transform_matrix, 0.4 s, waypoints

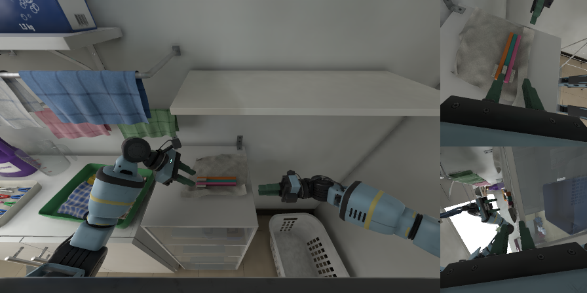R 445 -157 900, 5 99 -14, 0 -14 -99, 22. L 465 104 951, 5 -66 -75, -100 -8 0, 37. Base. Head 0 43. Camera 151 0 1398, 73 0 -68, 0 -100 0
right matrix: 0.999 -0.004 0.046 0.445 -0.046 -0.145 0.988 -0.157 0.003 -0.989 -0.145 0.900; gripper: 0.022
left matrix: 0.057 -0.997 0.053 0.465 -0.750 -0.078 -0.657 0.104 0.659 -0.003 -0.752 0.951; gripper: 0.037
base: 0.000 0.000 0.000
head: 0.000 0.749

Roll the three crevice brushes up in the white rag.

right matrix: 0.999 -0.004 0.045 0.445 -0.045 -0.145 0.988 -0.157 0.002 -0.989 -0.145 0.900
left matrix: 0.057 -0.997 0.056 0.441 -0.702 -0.080 -0.707 0.168 0.709 0.001 -0.705 0.936; gripper: 0.034
head: -0.002 0.748
